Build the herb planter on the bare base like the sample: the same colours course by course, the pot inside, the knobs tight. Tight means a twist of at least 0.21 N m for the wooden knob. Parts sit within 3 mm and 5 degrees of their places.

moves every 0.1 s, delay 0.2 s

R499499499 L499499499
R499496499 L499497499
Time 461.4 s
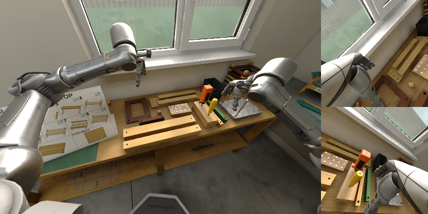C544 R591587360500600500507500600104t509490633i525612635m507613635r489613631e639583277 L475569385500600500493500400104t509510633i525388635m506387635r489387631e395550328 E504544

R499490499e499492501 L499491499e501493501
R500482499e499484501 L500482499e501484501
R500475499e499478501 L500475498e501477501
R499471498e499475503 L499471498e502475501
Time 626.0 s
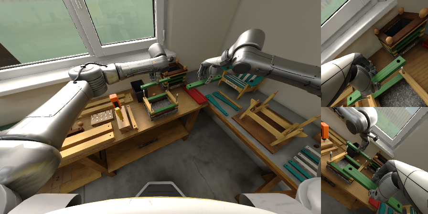C548 R560581375500600500452500588019t516532634i524568635m507567635r489566630e639544295 L494611413507598482538480410019t516468633i525432635m507433635r489434631e434555337 E500549

Rt495529489 L500508498501500500500t494471489
Rt495529489 Lt494471489
Rt495529489 Lt494471489
Rt495528489 Lt494471489
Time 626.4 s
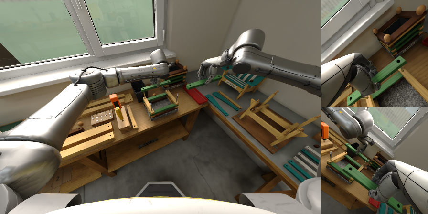C548 R560581375500600500452500588019t516532634i524568635m507567635r489566630e639544295 L495616411505599486537485408019t516468633i525432635m507433635r489434631e432559336 E500549

Rt495528489 Lt494471489
Rt495529489 Lt494471489
Rt495528490 Lt494471489
Rt495528490 Lt494471489
Rt495528490 L500498498t494471489
Rt494529489 Lt494471489
Rt494529489 Lt494471489
Rt494529489 Lt494471489
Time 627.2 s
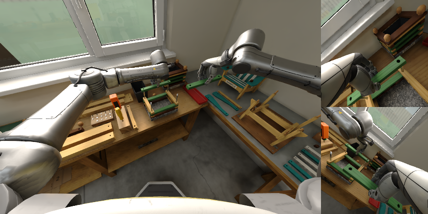C548 R560581375500600500452500588019t516532634i524568635m507567635r489566630e639544295 L495616411505599486537485408019t516468633i525432635m507433635r489434631e432559336 E500549

Rt494529489 L498500499499500500500t494471489
Rt494529489 L498502500497500499500t494471489
Rt494529489 L498504501496500498500t494471489
Rt494528489 L498505501497500498500t494471489
Rt494528489 L497506500t494471489r500504499
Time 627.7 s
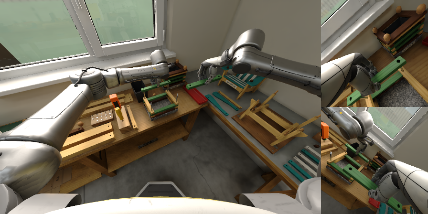C548 R560581375500600500452500588019t516532634i524568635m507567635r489566630e639544295 L495616411506598484537483409019t516468633i525432635m507433635r489434631e433559336 E500549

Rt494528489 L496504498t494471489
Rt494528490 L495506497t494471489
Rt494528490 L497516498502500501500t494471489e502507499
Rt494528490 L499529498503500502500t494471489e505514497
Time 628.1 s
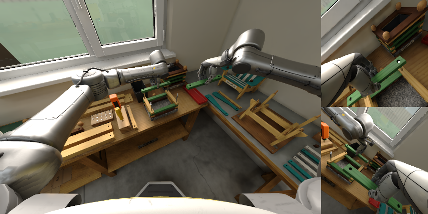C548 R560581375500600500452500588019t516532634i524568635m507567635r489566630e639544295 L494618412507598482537480409019t516468634i525433635m507433635r489435631e433560336 E500549

Rt494528490 L500535498504500502500t494471489r500505498e508519497
Rt494529489 L500532498t494471488
Rt494529489 L499522498t494471488
Rt494529489 L499510498t496479493i498512496m500505498r500503499
